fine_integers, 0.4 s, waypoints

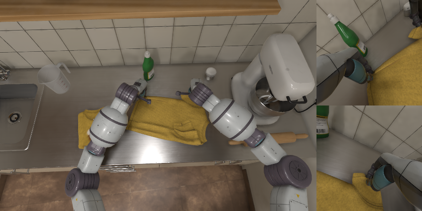R 938 42 26, -1 0 -100, 99 -12 -1, 0, tips 22 52 151, 29 70 154, 6 65 152. L 895 328 22, -1 0 -100, -100 7 1, 0, tips 21 -48 154, 30 -66 155, 6 -62 154. Camera 440 171 941, 40 6 -91, 14 -99 0
93849,4176,2637,-23486,-20793,129,0,2189,5210,15093,2880,7043,15408,576,6492,15199,89496,32816,2153,21368,-22961,-67,0,2090,-4837,15412,2974,-6577,15547,578,-6205,15449

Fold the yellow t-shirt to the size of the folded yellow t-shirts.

93855,4174,3128,-23563,-20862,8,0,2529,7498,14084,2879,5184,14673,621,6051,14976,89498,32824,1902,21386,-22985,-34,0,2490,-8335,13913,2859,-4282,14530,679,-5285,14968
